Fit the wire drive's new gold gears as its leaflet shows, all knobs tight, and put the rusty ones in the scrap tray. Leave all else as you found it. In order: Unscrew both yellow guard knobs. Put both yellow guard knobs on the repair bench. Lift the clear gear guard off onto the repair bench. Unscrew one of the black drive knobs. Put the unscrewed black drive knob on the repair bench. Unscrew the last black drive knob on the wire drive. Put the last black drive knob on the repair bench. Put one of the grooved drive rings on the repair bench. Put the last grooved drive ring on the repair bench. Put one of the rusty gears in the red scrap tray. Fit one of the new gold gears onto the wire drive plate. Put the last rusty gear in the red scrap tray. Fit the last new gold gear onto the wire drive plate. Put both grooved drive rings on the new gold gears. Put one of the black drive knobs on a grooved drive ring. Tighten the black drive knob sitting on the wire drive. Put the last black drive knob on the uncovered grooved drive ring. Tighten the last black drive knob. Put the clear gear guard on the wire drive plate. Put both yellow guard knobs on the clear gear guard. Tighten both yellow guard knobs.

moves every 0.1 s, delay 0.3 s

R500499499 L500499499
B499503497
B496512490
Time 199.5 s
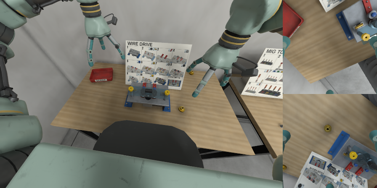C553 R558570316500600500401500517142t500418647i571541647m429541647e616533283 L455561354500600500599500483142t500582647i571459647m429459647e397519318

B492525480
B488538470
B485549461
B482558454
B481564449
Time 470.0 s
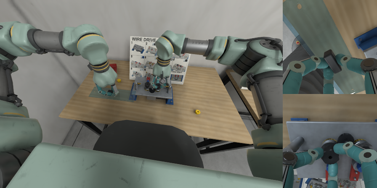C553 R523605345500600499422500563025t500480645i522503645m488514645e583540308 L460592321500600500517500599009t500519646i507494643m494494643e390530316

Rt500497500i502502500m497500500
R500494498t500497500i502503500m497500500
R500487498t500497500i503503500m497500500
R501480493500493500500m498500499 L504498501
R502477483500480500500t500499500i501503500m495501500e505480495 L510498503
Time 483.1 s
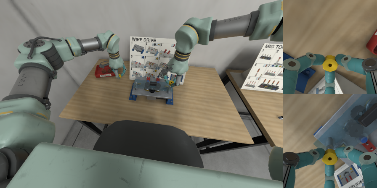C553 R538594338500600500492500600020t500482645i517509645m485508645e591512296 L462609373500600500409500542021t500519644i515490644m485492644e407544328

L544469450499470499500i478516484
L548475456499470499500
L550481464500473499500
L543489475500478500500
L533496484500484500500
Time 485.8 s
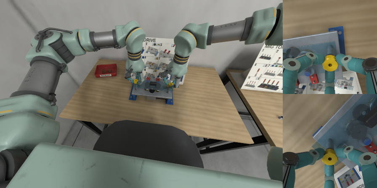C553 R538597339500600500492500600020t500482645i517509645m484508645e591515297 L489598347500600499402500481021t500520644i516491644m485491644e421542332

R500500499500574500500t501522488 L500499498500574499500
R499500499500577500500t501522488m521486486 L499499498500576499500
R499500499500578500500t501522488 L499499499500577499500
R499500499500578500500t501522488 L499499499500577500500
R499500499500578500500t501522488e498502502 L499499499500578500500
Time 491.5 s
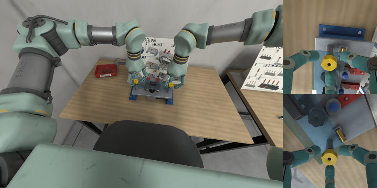C553 R538597339500600499586500551039t500473646i524514647m476514647e591516297 L489597347500600499439500579043t500530646i526485647m475486646e420534331

R500499499500434500500 L500499499500435500500
R500499499500457500500 L500499499500457500500
hold
R500499499500493500500
hold
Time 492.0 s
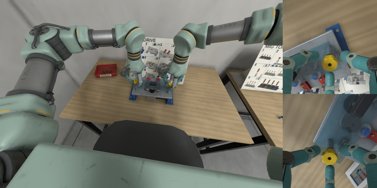C553 R538597339500600500498500600039t500473646i524514647m476514647e590515297 L489597347500600500401500486043t500530646i526485647m475486646e420539332

hold
hold
R499498498500500501500t500504500i496498500m504498500 Lt500496500i496502500m503502500
R499498498501500501500t500508500i493496500m507496500 L499498498t500488500i490506500m510506500
Rt500506498i492496497m508495497 Li489506500
Rt500502500i498499500m503498500 Lt500497499i495503498m504502499
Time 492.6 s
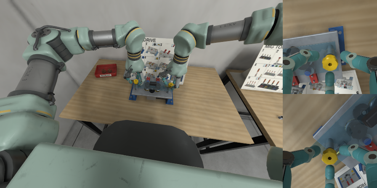C553 R538597339500600500492501600039t500473646i524514647m476514647e590515297 L489597347500600500402500480043t500529646i526485647m475486646e420540332

Ri496498500m504498500 Lt500491496i487508494m513507494
Rt500504499i495497498m505497498 Lt500483491i478513486m522513486
Rt500513495i484491492m516491491 Lt500478488i472516481m528516481
R499499499500504500500t500516493i481489489m519489488 L500498499500504500500m527515482
R500498499500523500500 L500498499500523500500t500480489
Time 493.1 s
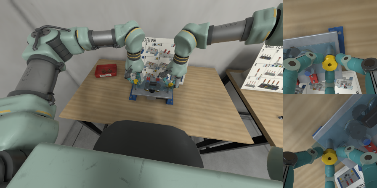C553 R538597339500600500492500600024t500479646i517510646m483510646e591515297 L489597347500600500402500480021t500518645i517491646m483491646e420540332

R500498499500546500500 L500498499500546500500
R500498498500565500500i483491490 L500498499501565500500
R500498498500574500500 L500498499501574500500
R499498498500577500500t500515493i481490489m518488489e498501502 L500498499501577500500
R499498499500578500500t500517491i479489486m521486486 L500498499500577500500
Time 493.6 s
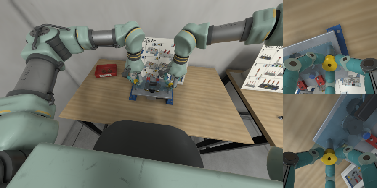C553 R538597339500600500538500593021t500480646i516509645m485510645e591515297 L489597347500600500404500526021t500518645i516491646m484491645e420538331

R499498499500578500500t500519490i476487484m523485484 L500498499500577500500
R499498499500578500500t500520489i475486483m525484482 L500498499500577500500
R499498499501577500500 L500498499500578500500
R499498499500578500500 L500498499500578500500t500481490i473514482m527513482
R499498499500578499500 L500498499500578500500
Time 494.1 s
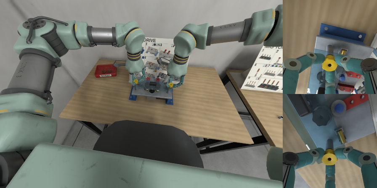C553 R538598338500600500599500514020t500481645i515509645m485510645e591516297 L489598347500600500474500596021t500518645i516491646m484491645e420532331

R499498499500578500500e497502502 L500498499501578500500
R499498499500578499500 L500498498501578500500
R499498499501577500500 L499498498501578500500
R499498499500577500500 L499498499500578500500
R499498499500578500500 L499498499500577500500
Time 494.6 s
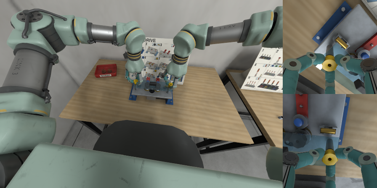C553 R538597338500600500562499421020t500481645i515509645m485510645e591516298 L489597347500600500571500571021t500518645i516491646m484491645e421528330

R500498499500578500500 L499498499500577500500
R499498499500578499500t500519490i475487484m524483483 L499498499500577500500
R499498500500578499500 L499498499500578500500
R499498500500578500500 L499498499500578500500
R500498500500578500500e501503501 L499498499500578500500
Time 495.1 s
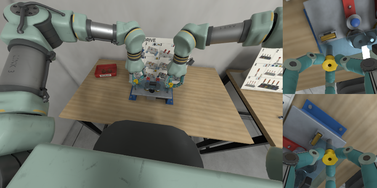C553 R538597338500600499473499404020t500481645i515509645m485510645e592518298 L489597347500600500599500485021t500518645i516491646m484491645e422524329

R500498499500578500500 L499498499500578500500
R500498499500577500500 L499498499500578500500m528512482
R500498499500578499500 L499498499500578500500
R500498499500578500500 L500498499500578500500
R500498499500574500500i475488483m524482483 L500498499500574500500
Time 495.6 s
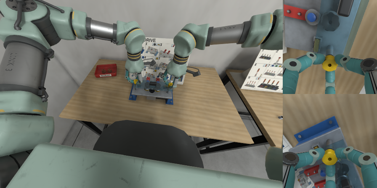C553 R538598338499600499401499486020t500481645i515509645m485510645e592519298 L489598347500600500526500403021t500518645i516491646m484491645e423522328

R500498499500554500500 L500498500500554500500
R500498499500531500500 L500498500500531500500
hold
R500498499500504500500
L500498499500501500500
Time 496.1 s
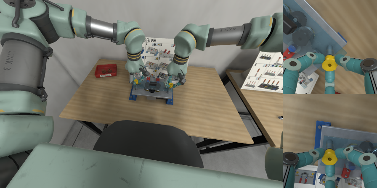C553 R538598338499600500419500558020t500481645i515510645m484510645e594521298 L489598347500600500452500412021t500518645i516491646m484491645e423520328

hold
Li472513481
hold
Rt500510495i487493493m513491492 Lt500490495i485507492m515507492
Rt500499500i499500500m501500500 Lt500501500i500501500m501500500
R500498499500487500500t500498500i501501500m499501500 L500498499500487500500t500502500i501499500m499499500
R500498499500465500500t500498500i502501500m498501500 L500499499500465500500t500502500i502499500m498499500
R500499499500444500500t500497500i503502500m497502500 L500499499500443500500t500503500i502498500m497498500
R500499499500430500500t500495500i505502500m495503500 L500499499500430500500t500505500i504497500m495498500
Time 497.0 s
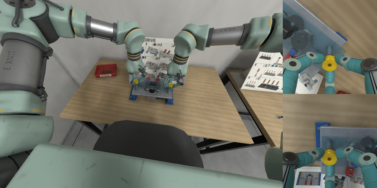C553 R538598339499600500421500561023t500480645i516510646m483510646e594521298 L489598347500600500449500414023t500519645i518491646m483490646e423520328

R500499499500425500500i506502501e494494501 L500499499500425500500t500507500i505496500m495497500
R500499499500423500500t500497501m496502501 L499499498500423500500t500504501
R499499499500422500500t500498501 L499499499500422500500t500502501
R499499499500422500500 L499499499500422500500m499499501
R499499498500422500500m499500500 L500499499500422500500
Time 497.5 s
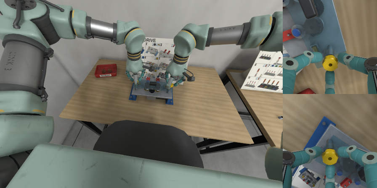C553 R538598339500600499402500478036t500474646i522513646m478513646e592519298 L489598347500600500534500406037t500527646i523487646m477487646e423522328

R500498499500423500500 L500499498500422500500
R500498499500423501500 L500499499500423500500
R500498499500422501500 L500498498500423500500
R500499499500422501500 L500499499500423500500
R500499499501422500500 L500499499500422500500
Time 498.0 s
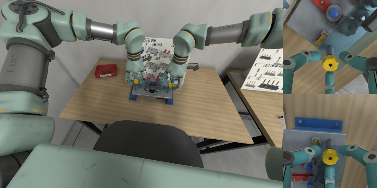C553 R538598339501600499461499408038t500473646i523513647m477514647e591518298 L489598347500600500596500472039t500527646i524486646m476486647e422525329

R500499498501422500500 L500499499500422500500
R500499498501422500500 L500498499500422500500
R500499498500422500500 L500499498500422500500
R500499499500423500500e497497500 L500499498500422500500
R500499499500423500500 L500499499500422500500
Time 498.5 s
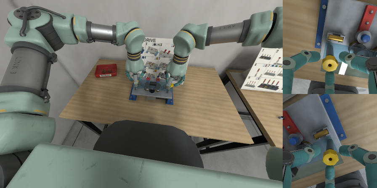C553 R538598339501600500560500420038t500473646i523513647m476514647e591517298 L489598347500600500572500569039t500527646i524486646m476486647e421528330

R500498499500423500500 L500499499500423500500
R500498499500422500500 L499499499500423500500
R500498499500422500500 L500498499500423500500
R500499499500422500500 L500499498500422500500
R500499499500423500500 L500498499500422500500
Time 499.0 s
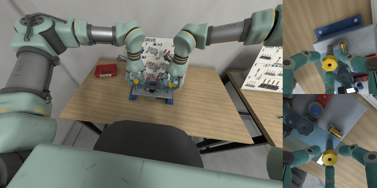C553 R538597339500600500599500512038t500473646i523513647m476514647e591515297 L489597347500600500476500597039t500527646i524486646m476486647e420533331

R500499499500423500500 L500499499500422500500
R500499499500422500500 L500499499500423500500
R500499499500435500500 L500499499500435500500
R500499499500457500500 L500499499500457500500
R500499499500479500500
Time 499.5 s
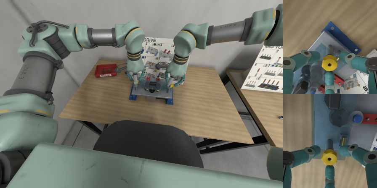C553 R538597339500600500530500595038t500473646i523513647m476514647e591515297 L489597347500600500402500518039t500527646i524486646m476486647e420538332

hold
hold
hold
R500498498t500504500i497498500m504498500 L500499498t500496501i497501501m504503500
Rt500508500i494496500m507496500 Lt500490501i491505501m509506500
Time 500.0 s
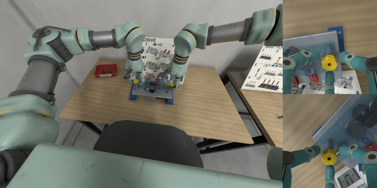C553 R538597339500600500492500600038t500473646i523513647m476514647e591515297 L489597347500600500402500480039t500527646i524486646m476486647e420540332

Rt500506498i492495497m508495497 Lt500495498i494504498m508505497
Rt500502500i498499500m502499500 L500498498t500497500i498502500m503501500
Rt500504500i496498500m504498500 Lt500496499i497502499m503501499
R500498499500504500500t500506498i493496497m508496497 L500498498500504500500t500487496i487508494m514508494
R500498499500523500500t500515494i481490490m519489490 L500498499500523500500t500479490i476514486m524514485
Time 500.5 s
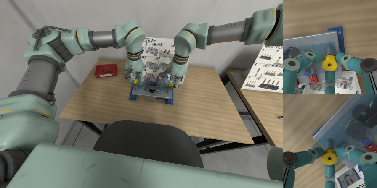C553 R538597338500600500492500600025t500479646i518510646m482510646e591515297 L489598347500600500402500480026t500521646i518490646m482490646e420540332

R500499499500546500500t500521488i473485481m527484481e497500502 L500499499500546500500t500478488i475514484m526515483
R500498499500565500500 L500498499500565500500t500483492i482511490m521512488
R500498499500574500500 L500498499500574500500t500484492m520512488
R500498499500577500500i474487483 L500498499500577500500i483510490
R500498499500578500500 L500498499500577500500t500482491i480512488m522514486
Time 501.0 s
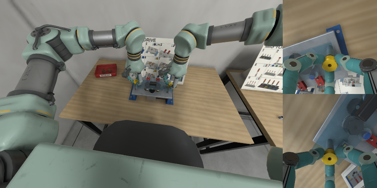C553 R538598338500600500528500596021t500482645i517508645m484509645e591515297 L489598347500600500401500516021t500518646i516491645m484490646e420538332

R500498499500578500500 L500498499500577500500t500480489i477513485m524515484
R500498499500578500500 L500498499500578500500t500478488i475514484m527517482
R500498499500577500500 L501498499500578500500
R500498499500577500500e499501501 L501498498500578500500
R500498499500578500500 L501498498500578500500
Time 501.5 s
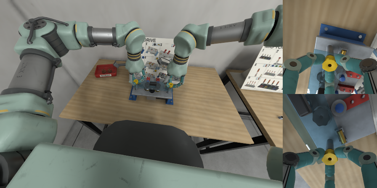C553 R538598338500600500597500524021t500482645i517508645m484509645e591516297 L489598347500600500464500593021t500518646i515491646m484490646e421533331

R500498499500578500500 L500498498500578500500
R500498499500578500500 L500498498500578500500
R500498499500578500500 L500498498500577500500i476514484m526516482
R500498499500578499500 L500498498500577500500
R500498499500578499500 L500498498500577500500
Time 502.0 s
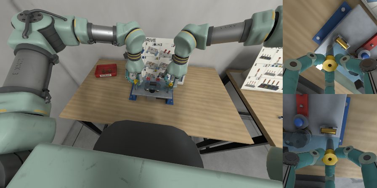C553 R538598338500600500570500428020t500482645i517509645m484509645e592517297 L489598347500600500563500578021t500518646i515491646m484490646e421528330

R500498499500578499500i473488483 L500498498500578500500
R500498499500577500500e499501501 L500498498500578500500
R500498499500578500500 L500498498500578500500
R500498499500578500500 L500498498500578500500
R500498499500578499500 L500498498500578500500
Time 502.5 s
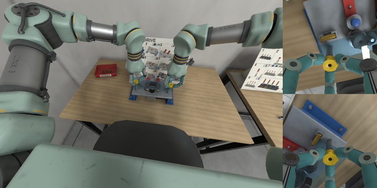C553 R538598338500600500472500404020t500482645i516509645m484509645e592518298 L489598347500600500599500485021t500518646i516491646m484490646e422525329

R500498499500578499500 L500498499500578500500
R500498499500577500500 L499498499500578500500
R500498499501578500500 L499498499500577500500
R500498499501578500500 L499498499500577500500
R500498499500574499500 L500498499500574500500i477513485m525517482
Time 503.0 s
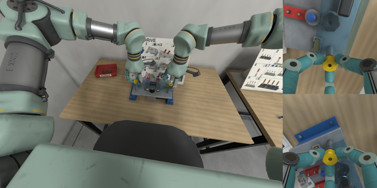C553 R538598338500600499403500476020t500482645i516509645m484509645e592518298 L489598347500600500536500407021t500518646i515491645m484490646e423522328

R500498499500554500500 L500498499500555500500
R500498499500532500500
Lt500481490i480512488m523515485
Lt500485492i484509491m518513488
L500498499500501500500
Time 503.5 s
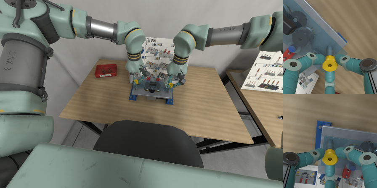C553 R538598338500600500420500560020t500482645i516509645m484509645e593520298 L489598347500600500451500413021t500518646i515491645m484490646e423520328

hold
Lt500483492i483510491m520513488
hold
Rt500510496i485493493m514492493 Lt500491497i491505496m511507495
R500498499500499500500t500501500i499500500m501500500 Lt500501500i499500500m500501500
R500498499500487500500t500498500i501501500m499501500 L499498499500487500500t500502500i501499500m499499500
R500498499500465500500t500498500i502501500m498501500 L499499499500465500500t500503500i502499500m498499500
R500499499500444500500t500497499i503501499m497501499 L499499499500443500500t500503499i503498499m497498499
R499499499500430500500t500495500i504502500m495503500 L500499499500430500500t500506500i505497500m495498500
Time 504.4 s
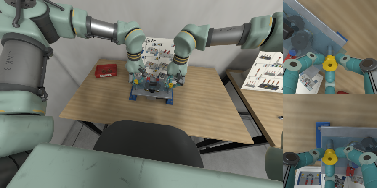C553 R538598339500600500421500561023t500481646i518510646m483510646e593520298 L489598347500600500449500414024t500520647i516490646m482490647e423520328

R499499498500425500500t500494500i504503500m495503500 L500499498500425500500i506496500m495497500
R499499498500423500500t500496501e495495501 L500499498500423500500
R500499498500422500500t500497501 L499499499500422500500i503499500
R500499499500422500500i501501501m499501501 L500499499501422500500
R500499499500422500500 L499499499500422500500
